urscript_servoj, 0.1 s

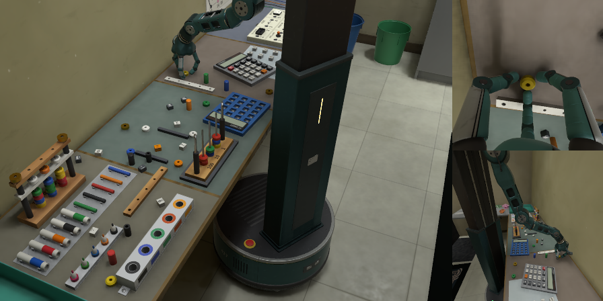R joints -21 12 56 -12 -29 -162, 462 138 16, 0 0 -100, -98 -21 0, 36, tips 0 -26 152, 23 13 153, -23 13 153. Torso joints 829. Base. Camera -1043 999 1008, 63 -45 -63, -58 -82 0
servoj([-0.3742, 0.2129, 0.9719, -0.2176, -0.5027, -2.8213])
rq_move(193)
set_thumb([0.000, -0.026, 0.152])
set_index([0.023, 0.013, 0.153])
set_middle([-0.023, 0.013, 0.153])
set_torso([0.829])
set_base([0.000, 0.000, 0.0000])

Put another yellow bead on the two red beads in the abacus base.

servoj([-0.3755, 0.2182, 0.9658, -0.2134, -0.5081, -2.8343])
rq_move(211)
set_thumb([0.000, -0.021, 0.152])
set_index([0.018, 0.010, 0.153])
set_middle([-0.018, 0.010, 0.153])
